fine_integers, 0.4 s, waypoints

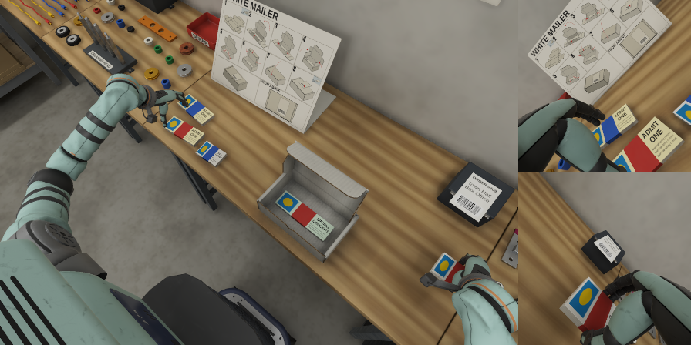R 532 -357 957, 0 -1 -100, 100 -9 0, 50, tips 13 10 104, 18 72 105, 3 73 105. L 478 485 951, 0 0 -100, -100 -6 0, 81, tips 12 7 104, 17 -86 105, 3 -86 105. Base. Camera 213 -143 1678, 32 35 -88, 63 -77 -8
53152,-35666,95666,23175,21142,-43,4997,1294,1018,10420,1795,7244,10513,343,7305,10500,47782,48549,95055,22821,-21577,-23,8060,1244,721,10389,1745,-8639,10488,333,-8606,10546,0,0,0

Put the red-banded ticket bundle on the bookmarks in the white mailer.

53159,-35676,95671,23182,21148,-27,3530,1384,2700,10157,1773,6181,10442,343,6651,10416,47784,48501,93405,22823,-21568,-19,7267,1244,21,10489,1745,-7939,10588,333,-8206,10546,8,0,0
